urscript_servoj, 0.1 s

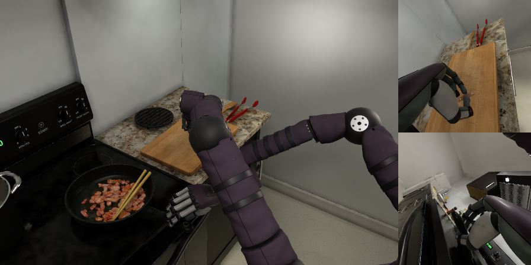R joints -26 60 24 89 82 46 -159, 344 407 989, -4 82 -57, -48 49 73, 15, tips 16 26 139, 21 58 140, 4 55 140, -12 52 136, -27 55 121. L joints 9 36 14 81 -38 31 11, 757 274 979, 0 0 -100, -99 16 0, 0, tips 17 -30 122, 17 -52 123, 6 -35 77, -9 -32 68, -22 -32 61. Torso joints 489. Camera -371 450 1749, 83 -14 -54, -17 -99 -1
servoj([-0.4490, 1.0421, 0.4244, 1.5553, 1.4327, 0.8024, -2.7670]) # right
rq_move(221) # right
set_thumb([0.016, 0.026, 0.139]) # right
set_index([0.021, 0.058, 0.140]) # right
set_middle([0.004, 0.055, 0.140]) # right
set_ring([-0.012, 0.052, 0.136]) # right
set_little([-0.027, 0.055, 0.121]) # right
servoj([0.1614, 0.6314, 0.2454, 1.4066, -0.6584, 0.5477, 0.1858]) # left
rq_move(255) # left
set_thumb([0.017, -0.030, 0.122]) # left
set_index([0.017, -0.052, 0.123]) # left
set_middle([0.006, -0.035, 0.077]) # left
set_ring([-0.009, -0.032, 0.068]) # left
set_little([-0.022, -0.032, 0.061]) # left
set_torso([0.489])

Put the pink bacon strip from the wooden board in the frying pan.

servoj([-0.4514, 1.0394, 0.4229, 1.5550, 1.4292, 0.8016, -2.7626]) # right
rq_move(253) # right
set_thumb([0.013, 0.043, 0.134]) # right
set_index([0.021, 0.051, 0.137]) # right
set_middle([0.005, 0.048, 0.138]) # right
servoj([0.2235, 0.5448, 0.2389, 1.4459, -0.6111, 0.5632, 0.1742]) # left
set_index([0.017, -0.052, 0.122]) # left
set_ring([-0.009, -0.032, 0.069]) # left
